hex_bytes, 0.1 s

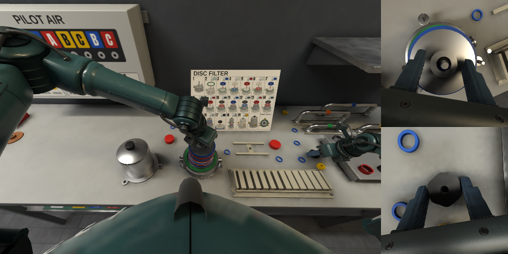R 563 543 342, -2 92 39, 100 -1 8, 45. L 42 401 306, 23 92 32, 81 0 -59, 50. Base. Head 0 47. Camera 559, 0 73 68, 100 0 0

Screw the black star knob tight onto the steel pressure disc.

7F97FE806800800800B6A8008008008008008008C8800800800800800
